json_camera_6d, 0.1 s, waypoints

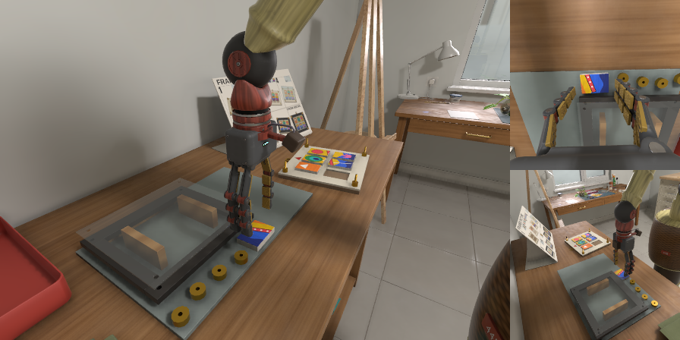R 0 84 520, 3 89 45, -54 39 -75, 82. Base. Camera 1218, -1 -90 -44
{"arm": {"position": [0.000, 0.084, 0.520], "rotation": [0.842, 0.221, -0.492, -0.539, 0.392, -0.746], "gripper": 0.082}, "base": [0.000, 0.000, 0.000]}

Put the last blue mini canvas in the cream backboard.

{"arm": {"position": [-0.001, 0.096, 0.525], "rotation": [0.839, 0.227, -0.494, -0.544, 0.386, -0.745], "gripper": 0.082}, "base": [0.000, 0.000, 0.000]}
